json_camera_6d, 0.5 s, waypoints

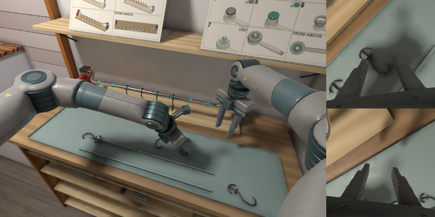R 250 82 711, -4 78 63, 54 54 -64, 50. L 91 148 710, 44 50 75, 50 56 -66, 60. Base. Camera 599, 3 -78 -63
{"right": {"position": [0.250, 0.082, 0.711], "rotation": [0.839, -0.316, 0.443, 0.542, 0.544, -0.640], "gripper": 0.050}, "left": {"position": [0.091, 0.148, 0.710], "rotation": [0.748, -0.663, -0.001, 0.495, 0.560, -0.664], "gripper": 0.060}, "base": [0.000, 0.000, 0.000]}

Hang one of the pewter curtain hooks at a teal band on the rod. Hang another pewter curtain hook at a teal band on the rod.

{"right": {"position": [0.250, 0.082, 0.711], "rotation": [0.839, -0.316, 0.443, 0.543, 0.543, -0.641], "gripper": 0.050}, "left": {"position": [0.092, 0.166, 0.725], "rotation": [0.742, -0.670, 0.008, 0.508, 0.555, -0.659], "gripper": 0.020}, "base": [0.000, 0.000, 0.000]}
